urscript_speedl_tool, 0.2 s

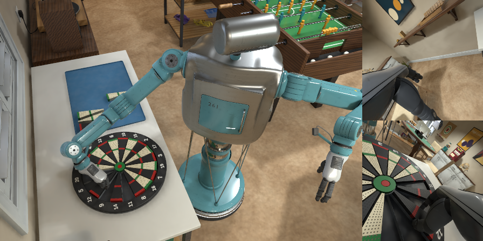R -314 1114 613, 0 100 0, 84 0 -54, 17, tips 15 25 124, 15 69 126, 7 45 63. L 514 878 497, 0 100 0, 31 0 95, 96, tips 15 12 123, 21 -106 124, 4 -106 125. Base. Camera 1149, 2 74 67, 100 -3 0

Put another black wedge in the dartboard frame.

speedl(in_tool([0.000, 0.000, 0.003, 0.00, 0.00, 0.00]), a=5) # right
rq_move(202) # right
set_thumb([-0.003, -0.034, 0.006]) # right
set_index([-0.004, 0.041, 0.006]) # right
set_middle([0.000, 0.000, 0.000]) # right
speedl(in_tool([0.000, 0.000, 0.000, 0.00, 0.00, 0.00]), a=5) # left
rq_move(0) # left
set_thumb([0.000, 0.000, 0.000]) # left
set_index([0.000, 0.000, 0.000]) # left
set_middle([0.000, 0.000, 0.000]) # left
set_base([0.000, 0.000, 0.00])
